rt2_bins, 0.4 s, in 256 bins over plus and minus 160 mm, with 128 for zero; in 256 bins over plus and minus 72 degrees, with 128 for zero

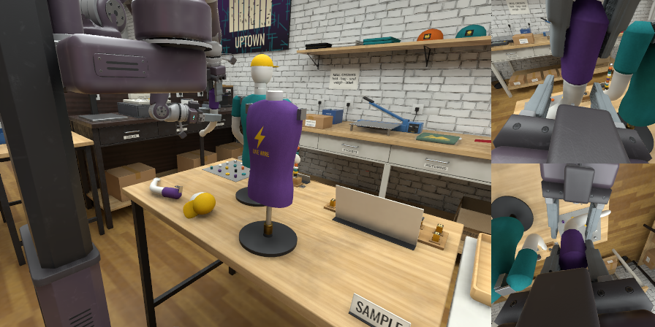R 458 220 380, 17 18 -97, -4 98 17, 39. L 466 231 307, 97 -22 -11, -24 -95 -22, 62. Base. Camera -197 -635 441, 67 68 -30, 72 -70 2

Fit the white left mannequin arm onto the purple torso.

0 128 128 128 128 128 128 175 120 129 129 128 128 128 88 128 128 128
